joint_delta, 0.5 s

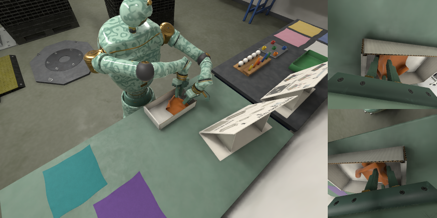R joints 115 -22 -110 80 129 -107 132, 419 111 45, 22 -31 -93, 1 95 -31, 24. L joints 74 32 -57 97 131 -124 -80, 493 115 45, -23 -29 -93, 0 -95 30, 24. Torso joints 214. Base. Camera 869 -365 818, -45 35 -82, 61 79 0

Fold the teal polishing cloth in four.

R465522611496541320584500 L568511484506574479541500 T501 B500500500
